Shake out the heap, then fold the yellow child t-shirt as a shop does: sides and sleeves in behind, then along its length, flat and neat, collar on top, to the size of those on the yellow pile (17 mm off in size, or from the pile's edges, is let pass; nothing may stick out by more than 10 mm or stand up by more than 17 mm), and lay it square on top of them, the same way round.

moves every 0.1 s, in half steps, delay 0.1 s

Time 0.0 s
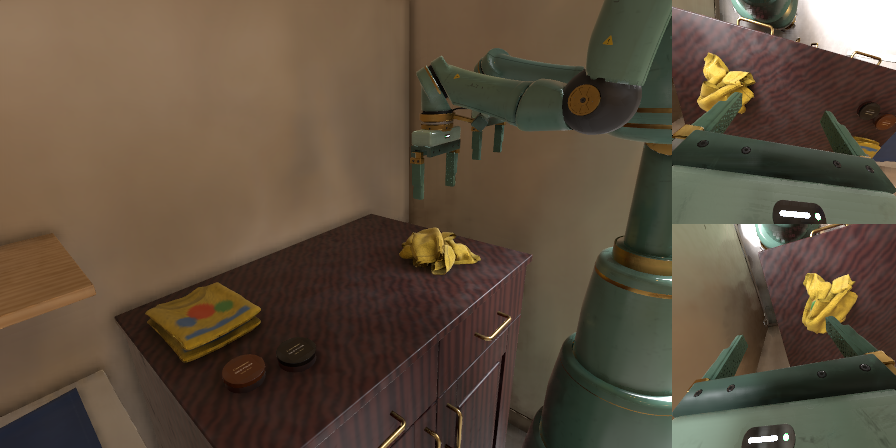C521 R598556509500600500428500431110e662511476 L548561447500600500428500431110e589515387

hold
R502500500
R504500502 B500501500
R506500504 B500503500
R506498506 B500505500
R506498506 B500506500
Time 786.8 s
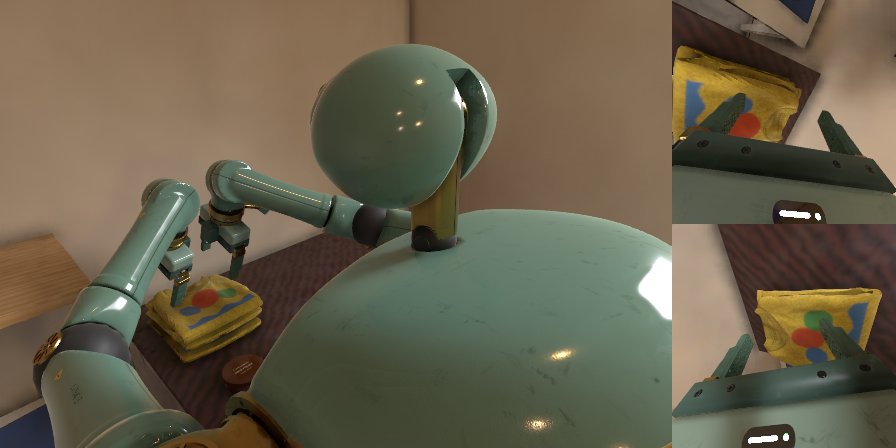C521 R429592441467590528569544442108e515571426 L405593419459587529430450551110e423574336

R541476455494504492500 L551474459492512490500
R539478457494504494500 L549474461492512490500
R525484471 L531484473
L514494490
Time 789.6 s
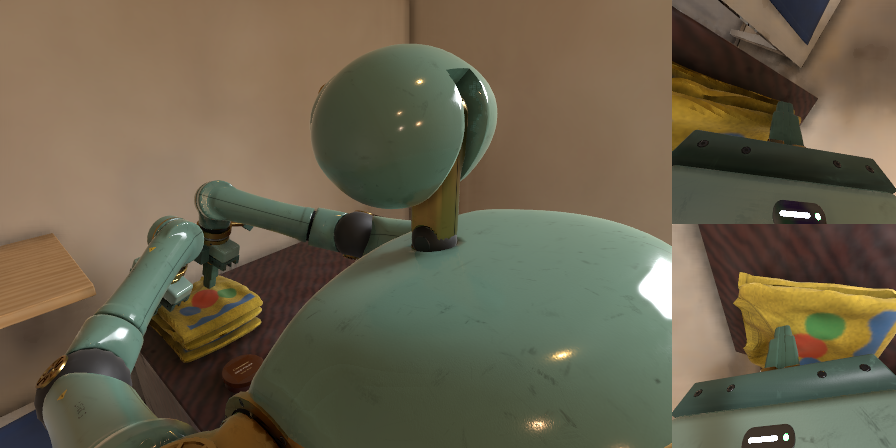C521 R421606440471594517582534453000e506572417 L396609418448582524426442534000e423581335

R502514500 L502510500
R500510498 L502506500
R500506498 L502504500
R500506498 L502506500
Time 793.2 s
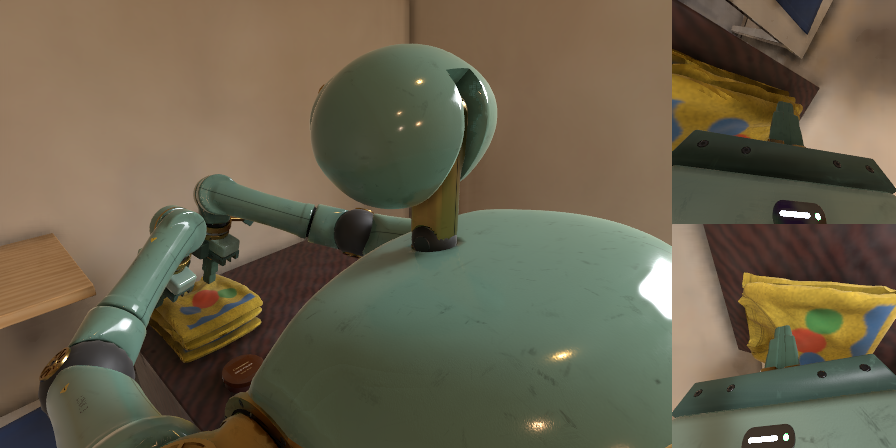C521 R422602440471594517581534451000e506571418 L400603420450582527428443539000e424579336

R502482498502502500500 L502480498
L502492498
hold
hold
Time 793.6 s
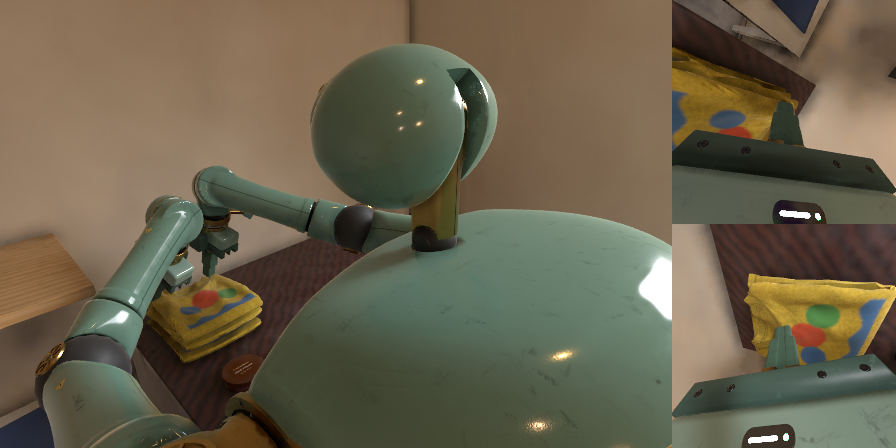C521 R422598440471594519580534450000e506569418 L400599420451583527427444540000e424577336

R518488490500504502540 L518486488498506496540
R534476479500510502540 L534474479494512492540
R541468475502512502540 L543466475492516490540
R541468475502512502540 L543468475492516490540
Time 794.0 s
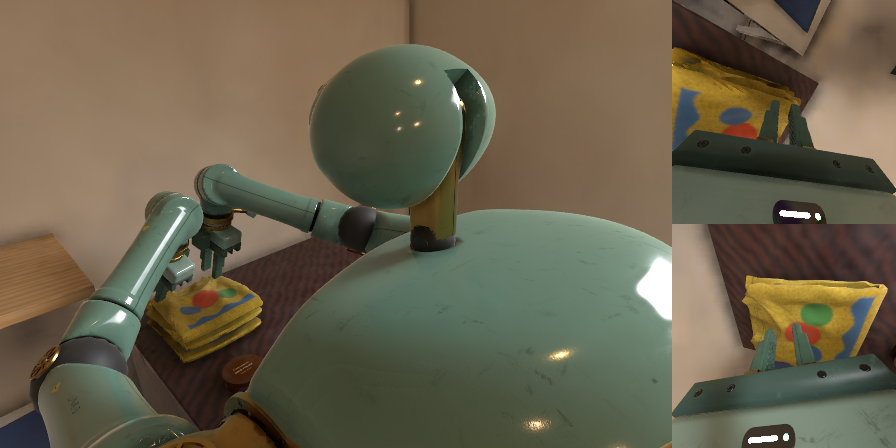C521 R425596438471594520578535448038e509570421 L403597418454585528428447544030e423577335

R541472475500512500540 L541468473494516490540e486484490
R541472475500512500533 L543470473492514490540e488480492
R541470475500512500500 L543470473492514490530
R539472477502512500500 L541470475492514490500
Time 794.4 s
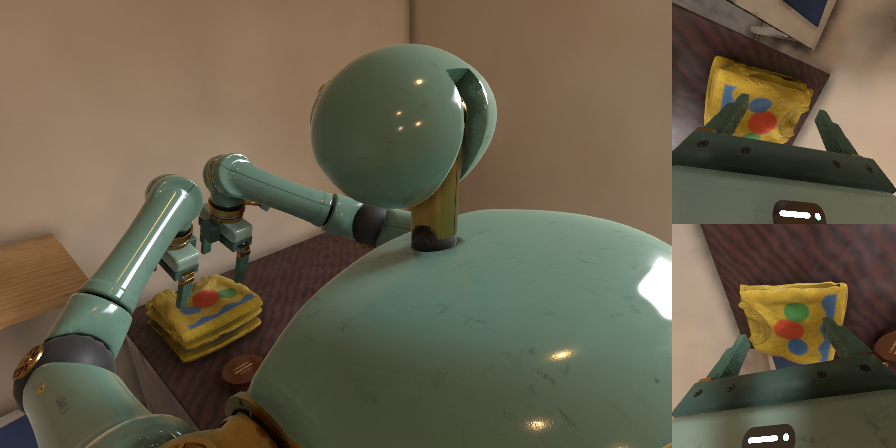C521 R432591434471593523573536442102e515570426 L411591413462588529430453553093e420575333

R526482485 L526480483494510494500
R510492494500502500500
hold
L500500500500500498500
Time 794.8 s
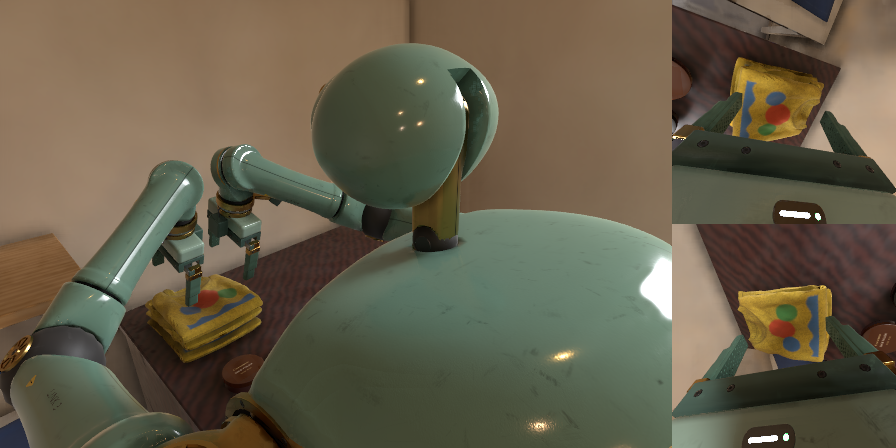C521 R439586430472593525569538438110e518568429 L418587409469591527432459561110e419572333

L502498498
L500498498502498500460
R500500504 L496502504506486498460
R500502510500498500500 L490504508510474496460
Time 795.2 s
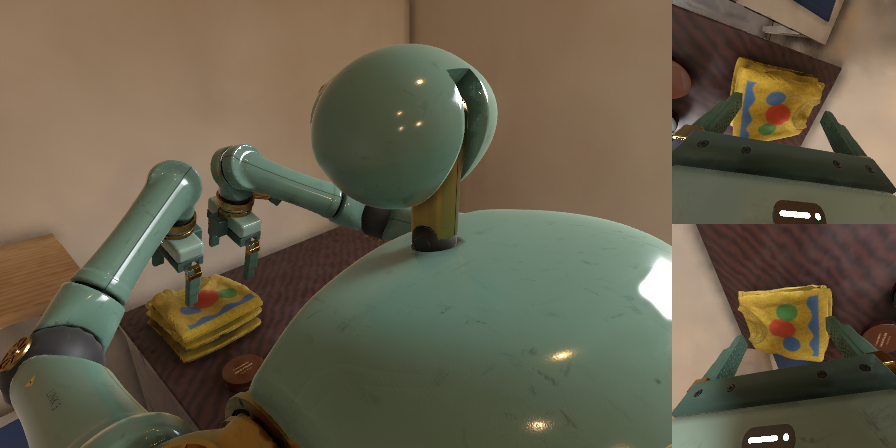C521 R439586430472593525569538438110e518568429 L417587409469591527432459560103e419572333

R500504514500496502500 L488506510514466494460
R500504514 L488504510514466496466
R500502514502498502500 L488506510514466496500
R500502514502498502500 L486504510514466496500
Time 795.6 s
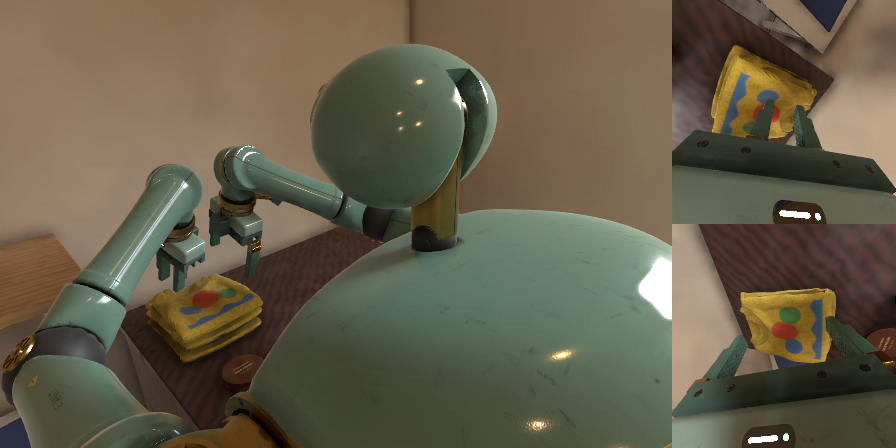C521 R438587433471592525570538440110e518569429 L415588412467590528419457541029e419572333

R500504512502496502500 L488506510514466494500
R500504512 L488506510514466494500
R500502514502496500500 L488506510514466496500
R500502514 L486504510516466496500
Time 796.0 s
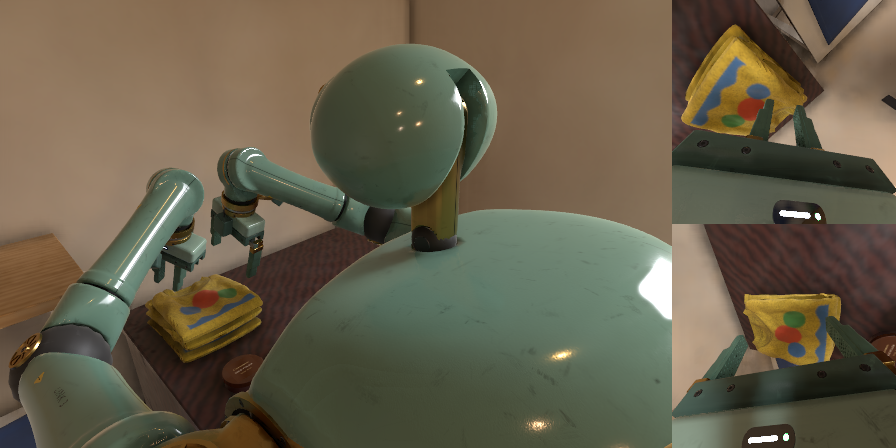C521 R438588436470592525571540442110e519571429 L412590414463589528410458515029e420572334

R500502512500496502500 L486504508516466496500
R500502512 L488506508514466496500
R500502514502498502500 L488506508514466496500
R500504514502498502500 L488504510514466496500
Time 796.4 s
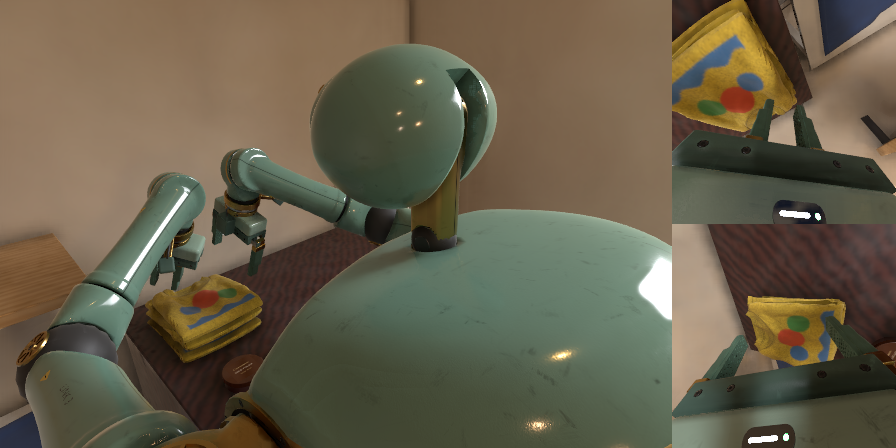C521 R438589439468592525572540443110e520572430 L409591416459587528409461488029e421572335

R500504512502496502500 L488504510514466494500
R500502514 L488504508514466494500
R500502514500496502500 L488506508514466496500
R500502512500496502500 L488506508514466496500
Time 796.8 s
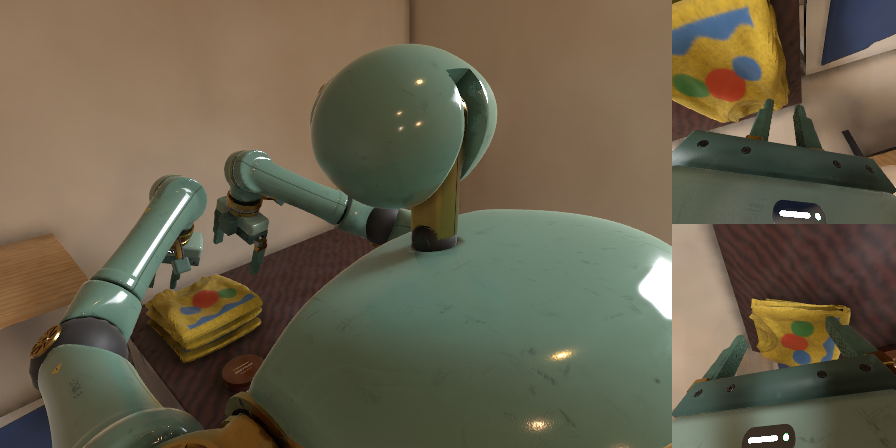C521 R438590442467591525573542445110e521573430 L406592418456586526414467461029e423572337

R500502514 L486506508514466496500
R500502514502498502500 L488504508516466496500
R500504512502496502500 L488506510516466496500
R500504512 L488506508514466496500
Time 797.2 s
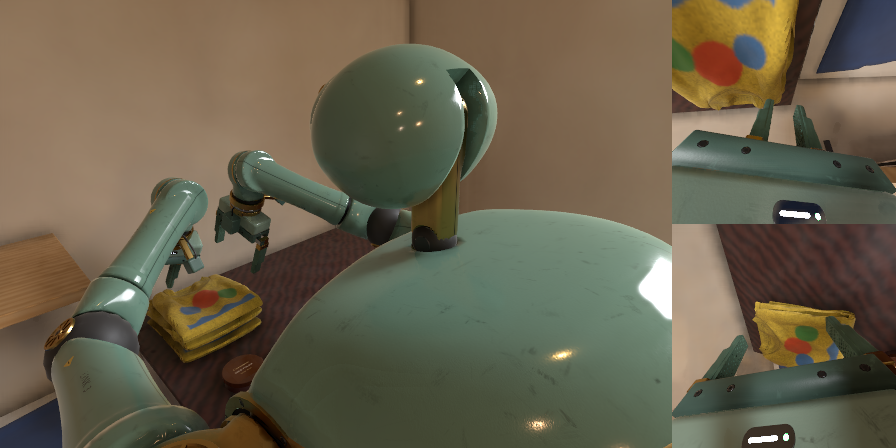C521 R438590445466591525573542447110e521574430 L404594420453585523424474441029e426572339

R500502514502498502500 L488506508514466496500
R498500512502496502500 L488506508512468496500
R500500508 L486512512506480500500
L484518514500492504500
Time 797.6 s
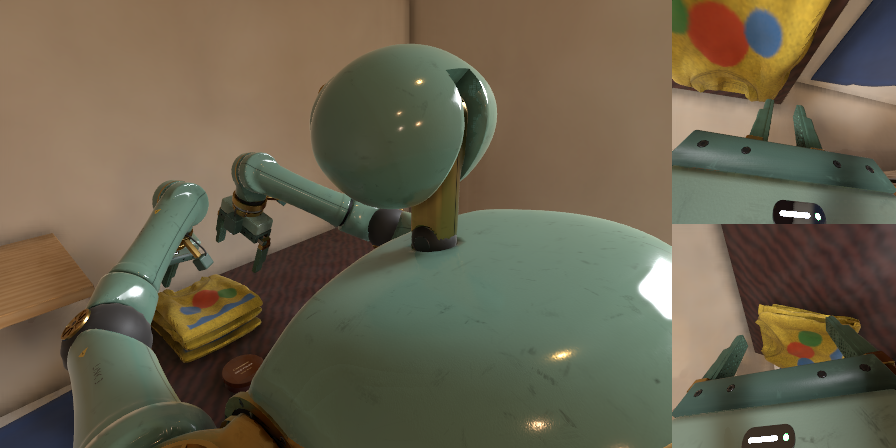C521 R437591448464590525574544450110e522575430 L401595422451585519442485420029e429570342

L484524516496500506500
L484526516494502506500
L486526516494502506500
L486522516496502506500
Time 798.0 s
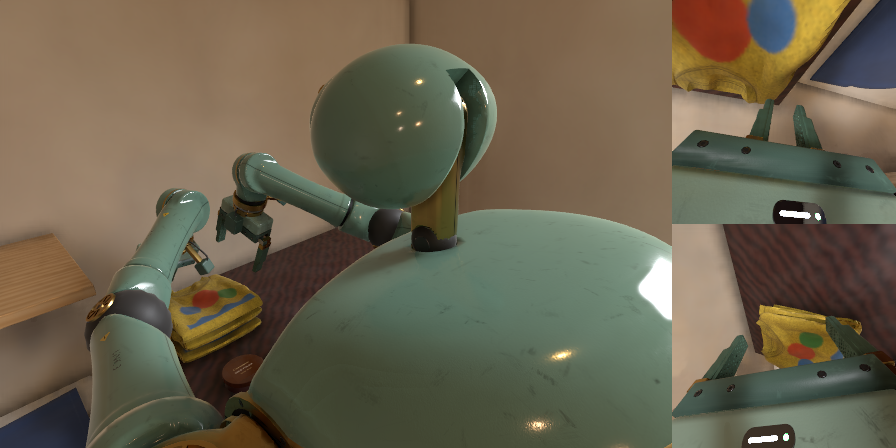C521 R437591448464590525575544450110e522575430 L397600426448584516446481418029e435568346

L490518510
L496512504498500502500
L500510500
L502508500
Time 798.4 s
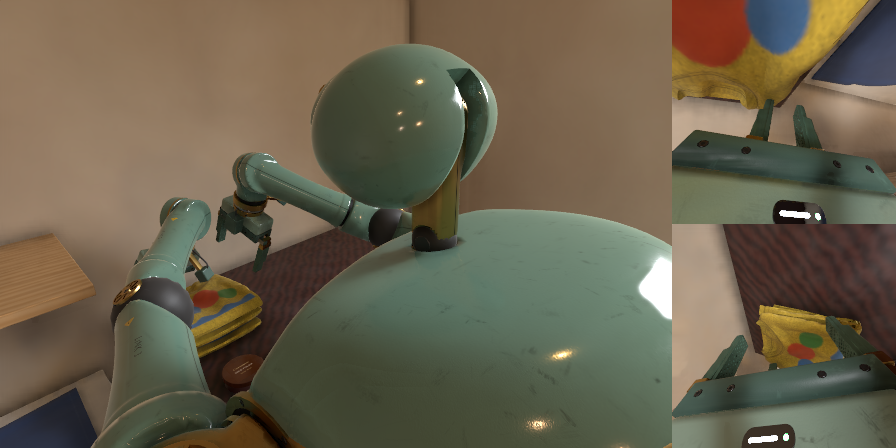C521 R437591448464590525575544450110e522575430 L395605428445583514446478419029e440566350

L500510500
L500512498
L500512498
L500510500
